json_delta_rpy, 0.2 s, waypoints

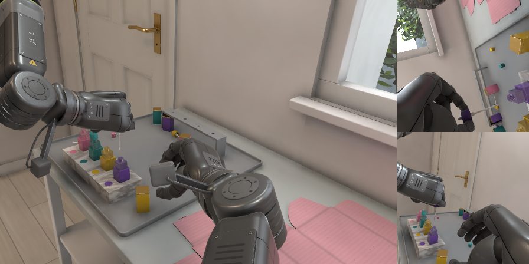R 430 -185 158, -9 71 -70, 66 57 50, 36, tips 15 21 124, 21 72 125, 4 72 125, -12 73 122, -28 75 109. L 462 17 171, 57 65 -50, -75 66 0, 7, tips 15 -31 124, 16 -61 125, 6 -45 63, -10 -43 57, -22 -41 52. Base. Camera 149 -551 472, 62 65 -44, 74 -68 5

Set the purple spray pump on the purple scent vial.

{"right": {"position": {"x": 0.4, "y": 0.2, "z": -0.1}, "thumb": {"thumb_x": 0.1, "thumb_y": -0.3, "thumb_z": 0.0}, "index": {"index_x": 0.0, "index_y": -0.4, "index_z": 0.2}, "middle": {"middle_x": 0.0, "middle_y": -0.1, "middle_z": 0.0}, "ring": {"ring_x": 0.0, "ring_y": -0.1, "ring_z": 0.0}, "little": {"little_x": 0.1, "little_y": 0.3, "little_z": 0.0}}, "left": {"position": {"x": -5.1, "y": -6.6, "z": -9.6}, "rotation": {"roll": 3.4, "pitch": -3.2, "yaw": -3.5}, "grip": 0.00, "thumb": {"thumb_x": 2.0, "thumb_y": -7.0, "thumb_z": -1.0}, "index": {"index_x": 1.0, "index_y": 6.4, "index_z": -1.9}, "middle": {"middle_x": 0.0, "middle_y": 0.0, "middle_z": 1.0}, "ring": {"ring_x": -0.1, "ring_y": 0.4, "ring_z": -0.2}, "little": {"little_x": 0.4, "little_y": 0.2, "little_z": -0.2}}}
